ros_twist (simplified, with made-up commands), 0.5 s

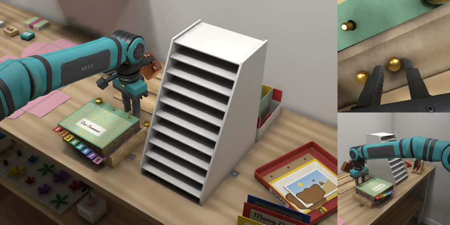R 904 -96 30, -1 0 -100, 35 94 0, 33. Base. Camera -3 -709 884, 69 37 -62, 46 -89 -2

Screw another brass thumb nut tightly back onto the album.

twist: {linear: {x: 0.000, y: 0.000, z: -0.015}, angular: {x: 0.00, y: 0.00, z: 0.00}}
gripper: {position: 0.032}
cmd_vel: {linear: {x: 0.000, y: 0.000}, angular: {z: 0.000}}
